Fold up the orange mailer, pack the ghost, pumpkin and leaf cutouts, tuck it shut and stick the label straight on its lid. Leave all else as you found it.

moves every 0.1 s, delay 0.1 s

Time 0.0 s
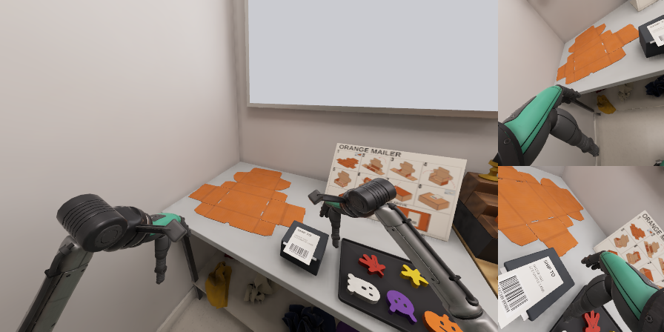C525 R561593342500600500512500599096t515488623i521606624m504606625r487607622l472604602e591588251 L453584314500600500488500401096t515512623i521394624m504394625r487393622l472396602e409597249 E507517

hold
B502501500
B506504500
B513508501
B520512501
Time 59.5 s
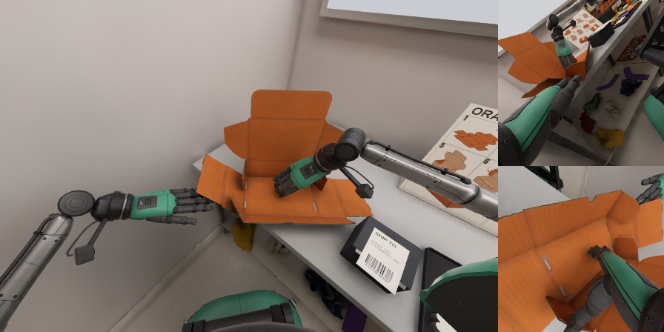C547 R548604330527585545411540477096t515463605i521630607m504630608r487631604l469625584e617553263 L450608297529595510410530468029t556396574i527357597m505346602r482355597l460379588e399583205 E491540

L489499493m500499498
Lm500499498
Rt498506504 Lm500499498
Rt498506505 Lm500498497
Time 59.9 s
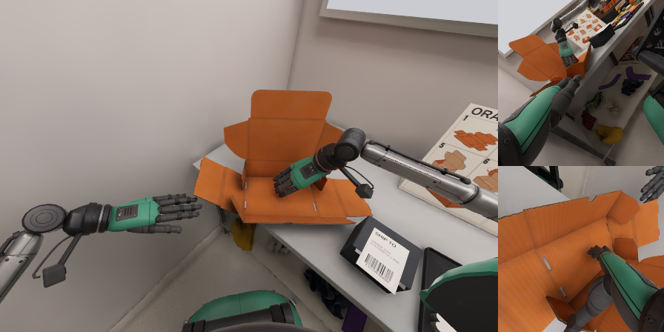C547 R548604330527585544411540477096t515463605i521630607m504630608r487631604l469625584e617553263 L446607293529595511411531466028t556396574i527357597m505349605r482355597l460379588e399582202 E491540

hold
hold
Lt503502501i500501502m500497497l500499498
Lt518519511i498509510m500501500r500502502
Lt521547530i496522520m500515512r502511510l502501501
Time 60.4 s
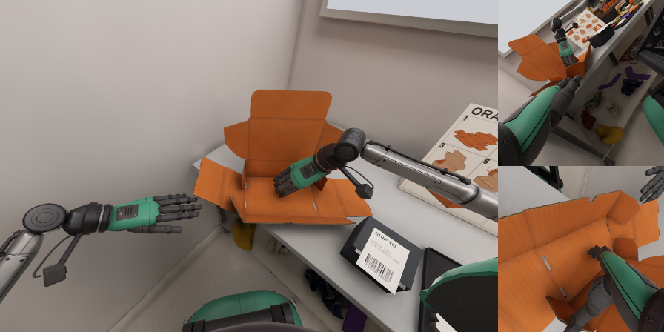C547 R548604330527585545411540477096t515463605i521630607m504630608r487631604l469625584e617553263 L446607293529595511411531466031t560400577i526359600m505348604r482355598l461380589e398582202 E491540

Rt498506504 Lt501575544i495532523m499536520r504525519l505506507
Lt458591541i497524516m499535516r504531520l509512511
Lt441574523i498515508m500526509r503521512l508509508
Lt456540506i499508503m500513502r502515506
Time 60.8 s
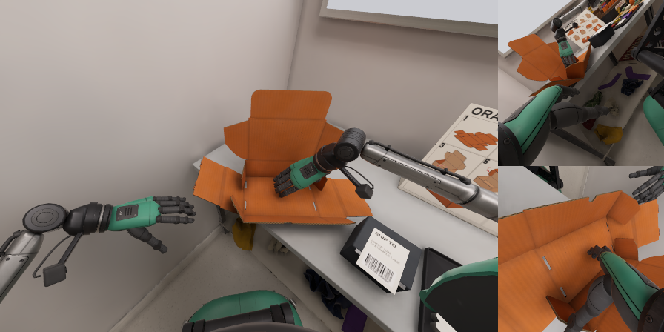C547 R548604330527585545411540477096t515463605i521630607m504630608r487631604l469625584e617553263 L446607293529595511411531466090t539493626i522390622m504386624r487386619l469390598e398582202 E491540

Lt482520497m500507501l503505503
Lt491508497i500502501m500504500l502504503
Lt494505498r500502501
Rt499507505
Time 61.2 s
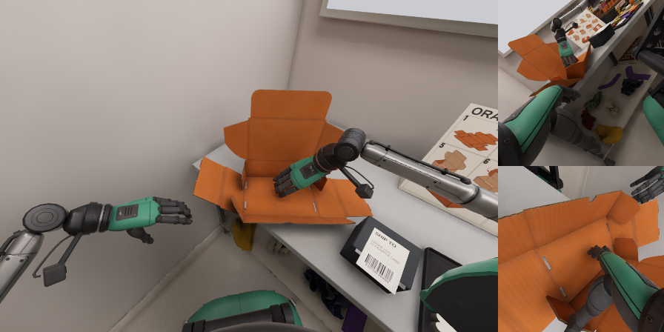C547 R548604330527585545411540477096t515463605i521630607m504630608r487631604l469625584e617553263 L446607293529595511411531466096t517511623i521393624m504393625r488393621l472397603e398582202 E491540

hold
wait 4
L502501501499500499500
R503515502499499496500 L508503498496498493500
R503515501t500507505i509493505 L515505494494497486500
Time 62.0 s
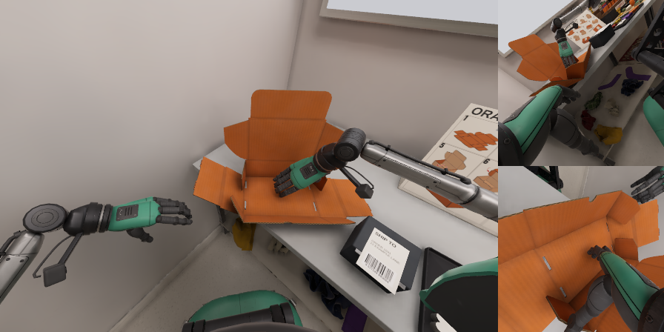C547 R548604330527585545411540477096t514463605i521630607m504630608r487631604l470625584e617553263 L448608292532594510413534465096t515512623i521394624m504393625r488393622l472396602e399582201 E491540

R504514501499500495500 L518506492493497482500
R504514501 L519506492492497481500
R504514501499500495500 L518505494492496481500
R504514501500501494500 L517504496492496482500
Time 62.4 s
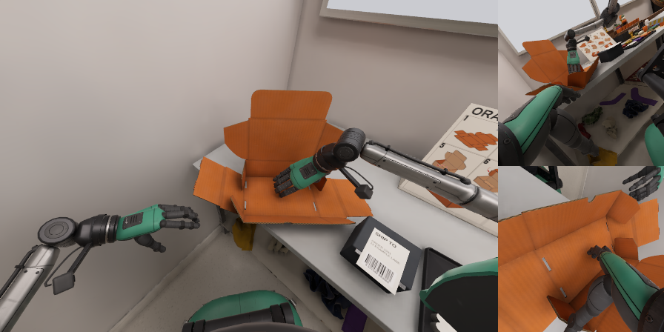C547 R548604329528585544411540478096t514464605i521629607m504630608r487631604l470625584e617553263 L456609288556583503426551456096t515512623i521394624m504393625r488393622l472396602e407587197 E491540

Ri509494504 L515504499492496482500
R504514501t501505504 L513504503492497482500
L510502507493497482500
Rt501504503i509495504 L508501510493497482500
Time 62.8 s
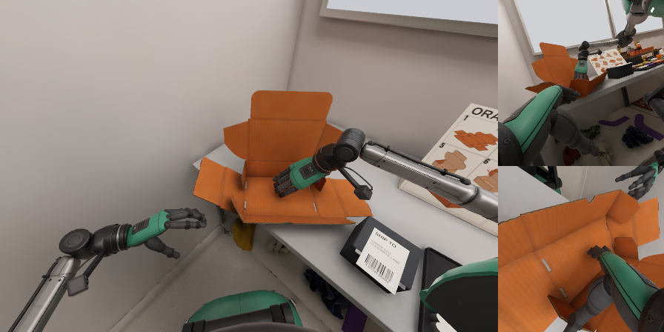C547 R548604329529585544411541479096t514465607i521629607m504630608r487631604l470625584e617553263 L462610288575566498443563447096t515512623i521394624m504393625r488393622l472396602e414591197 E491540

L507500512492496482500
Rt501503503 L506499515492496481500
L505499517492496481500
Rt501503502 L504499518493497482500
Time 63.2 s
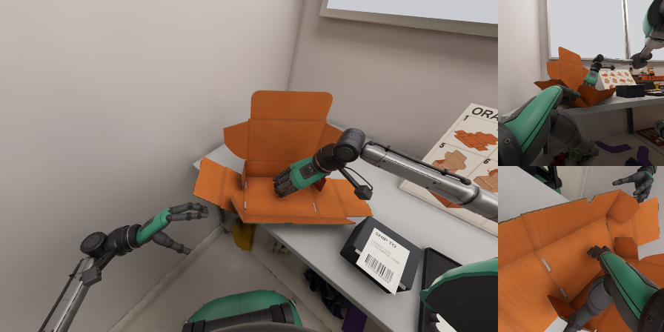C547 R548604329529585544411541479096t515464607i521629608m504630608r487631604l470624584e617553263 L465608293591542497465570438096t515512623i521394624m504393625r488393622l472396602e421595201 E491540

Ri509496503 L504498519493497482500
L504498518493497483500
Rt501503503 L503499515494497486500
L502500511495498490500
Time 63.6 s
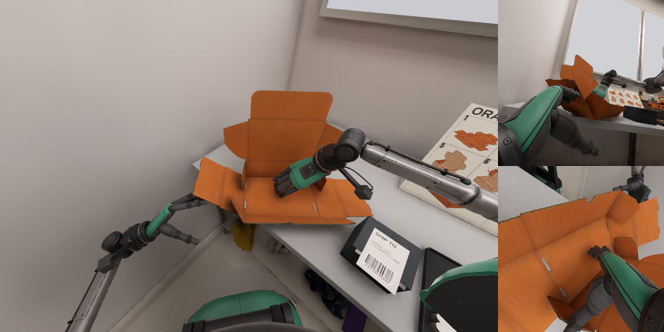C547 R548604329528585544411540479096t515464606i521629607m504630608r487631604l470624584e617553262 L466607300598519498485570430096t515512623i521394624m504393625r488393622l472396602e427598206 E491540

L501500507497498494500
Rt501503502i509496503 L501500504499499498500
hold
hold
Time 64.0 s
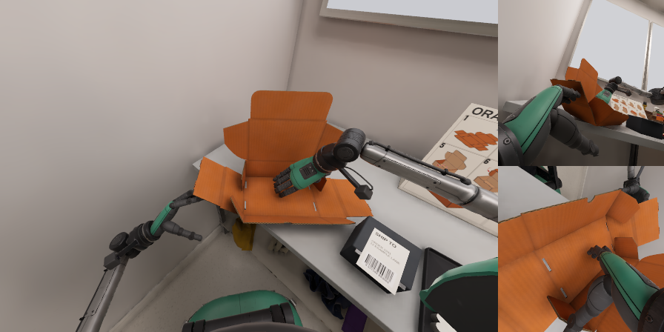C547 R548604329528585544411540479096t515463606i521629607m504630608r487631604l470624584e617553262 L467606301599514499489569428096t515512623i521394624m504393625r488393622l472396602e429599208 E491540

Ri509497503
hold
hold
hold
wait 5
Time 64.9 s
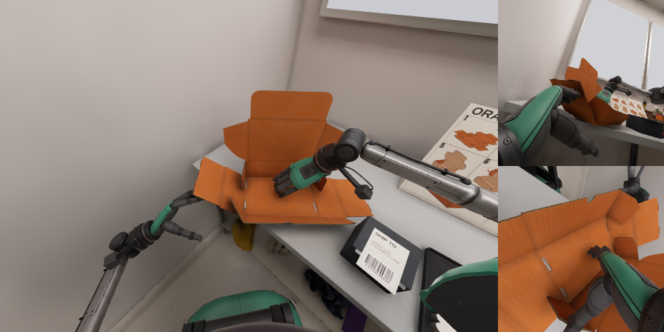C547 R548604329528585544411540479096t515463606i521630607m504630608r487631604l470624584e617553262 L467606301599514499489569429096t515512623i521394624m504393625r488393622l472396602e429599207 E491540

Ri509497503
hold
hold
hold
hold
Ri509497502
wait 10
Rt500503502
hold
hold
hold
R504514501500500495500i508498503 L511494501501500500500
R504514500500501495500 L522487502503501499500
R504514500500501495500 L528483502504501499500e507502498
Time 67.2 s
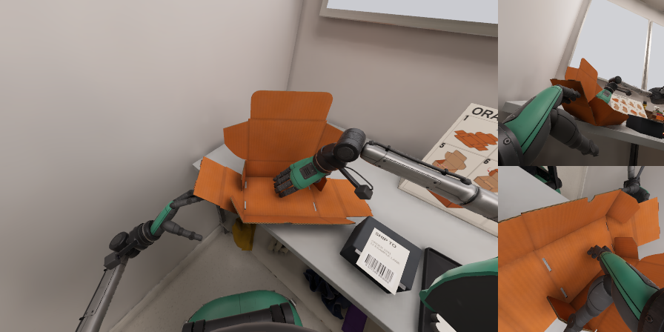C547 R548604329528586543411540479096t515463605i521630607m504630608r487631604l470624584e618553262 L469605301599514499489570429096t515512623i521394624m504393625r488393622l472396602e431599207 E491540

R504515500499501496500e498502502 L529483502505500499500e499500498
R504515500499502496500t502503503 L528483502505500500500e499500499
L527483502504501499500
R503514500i508497502 L528483502504501499500e506502502
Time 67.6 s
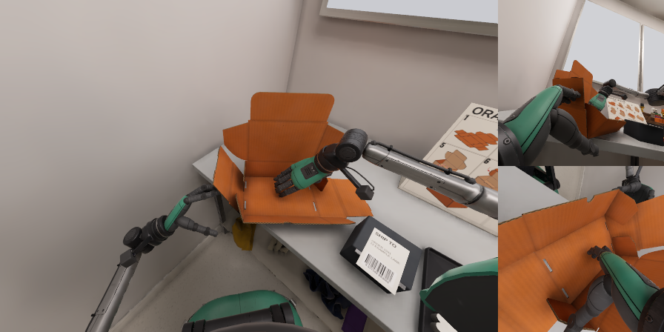C547 R549605329528586542410538481096t515463606i521630608m504630608r487631604l470624584e618551262 L481597301599513499489575435096t515512623i521394624m504393625r488393622l472396602e432599207 E491540

R503514500500500495500 L529484502504500499500e500500503
Ri508497501 L530489501504500499500e502500503
L530494502e503501505
Rt500503502 L529496506501500500500e500501510
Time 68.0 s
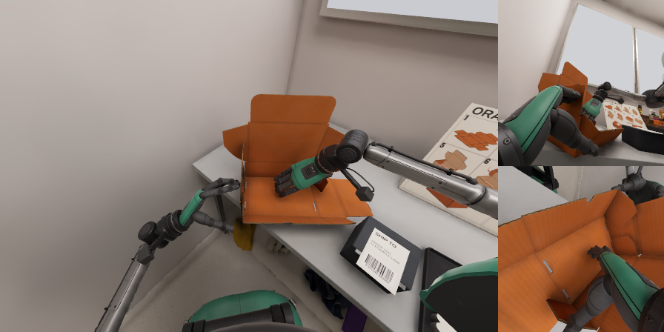C547 R549605329528586542409538481096t516463606i521630607m504630608r487631604l470624584e618551262 L493592301599512498490578439096t515512623i521394624m504394625r488393622l472396602e433600208 E491540

L526494512501501502500e499501516
L519491520500503505500e496501526
L513491526499504509500e494500532
L511495524495504513500e488497529
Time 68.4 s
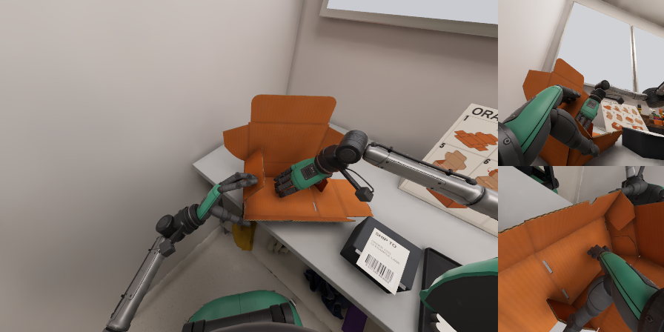C547 R549605329528586542409538481096t515463606i521629606m504630608r487631604l470624584e618551262 L502589307599516496485578440096t516514622i521394624m504393625r488393622l472396602e431600218 E491540

Rt500504503i509498503 L512501517492502515500t499498501
L512508510489499515500t499497501
L511512506488496515500t499495501r498500500
Rt499504502i509499502 L508511504489496516500t499495501
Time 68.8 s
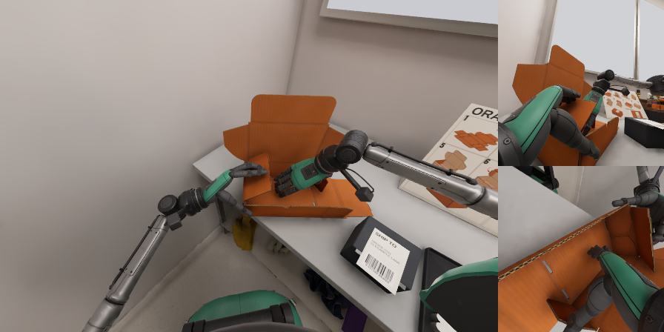C547 R549605329527586542409538481096t515463606i521629607m504630608r487631604l470624584e618551262 L506590312594534492470567432096t516515622i521394624m504394625r489393622l472396602e424597224 E491540

L504508504492497518500t499496501
L500506504496500519500t499497501r498501500
Rt500503503 L498505504499502518500r498501500l499500500
L498503504500502512500
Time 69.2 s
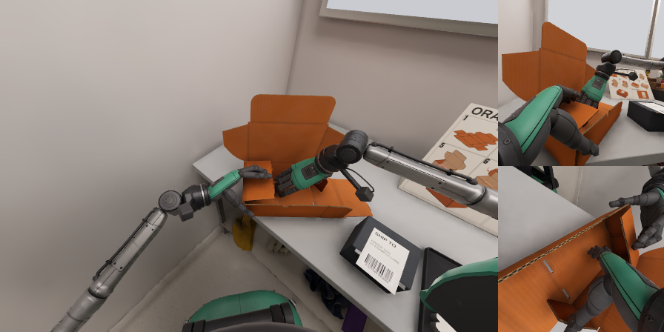C547 R549605329527586542409538481096t514463605i521630607m504630608r487631604l470624584e618551262 L507593313582556490456551426096t516511623i521394624m504394625r488393621l473396602e414592231 E491540

L498502503t499498500
Lt499498500l499499499
Rt501503502 Lt499498500r498501501l499498499
Ri509497502 Lt499498500
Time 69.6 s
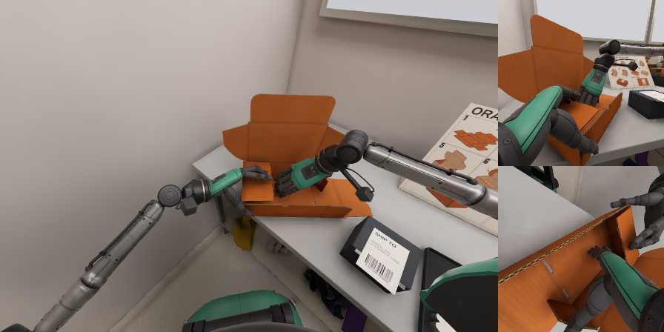C547 R549605329527586542409538481096t514463606i521630607m504630608r487631604l470624584e618551262 L507594313578562489452548427096t515509623i521394624m504394625r487393621l473397603e412591232 E491540

Ll498497498
Ll499499499
Lr499501500
Ri510498502 Ll500499499
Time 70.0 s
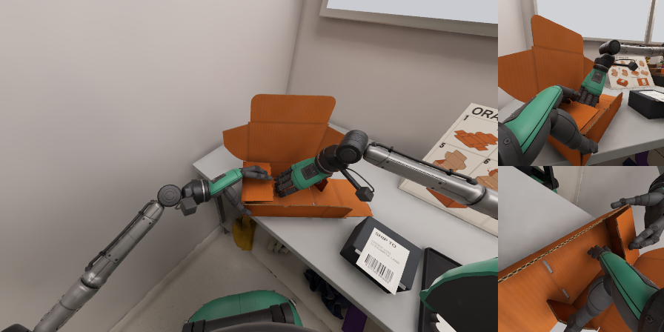C547 R549605329527586542409538481096t515463605i521630607m504630608r487631604l470624584e618551262 L507594313578562489452548427096t515508623i521394624m504394625r487393622l472397603e412591232 E491540

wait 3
Ll499497498
hold
Ll499496498
Lr500499500
Ll499496497
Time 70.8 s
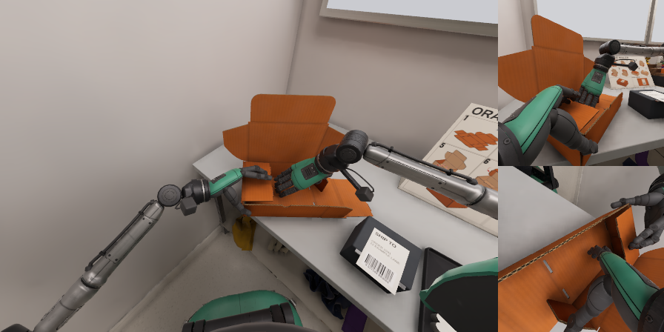C547 R549605329527586542409538481096t515463605i521630607m504630608r487631604l470624584e618551262 L507594313578562489452548427096t515508623i521394624m504394625r487393622l472396603e412591232 E491540

Ll500499500
Lr499501500
Ri510497502 Ll500501500
Lr499501500
Ll500501501
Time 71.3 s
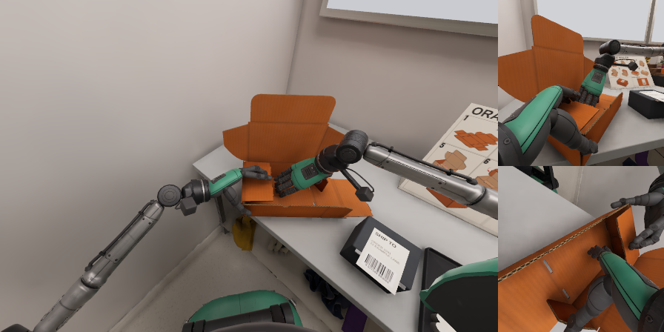C547 R549605329528586542409538481096t515463605i521630606m504630608r487631604l470624584e618551262 L506594313578562489452548427096t515508623i521394624m504394625r488393621l472396602e412591232 E491540

Rt501504503 Ll500502501
Ll500502501
Ri510497503 Lt500499500l500501501
Ll500499500
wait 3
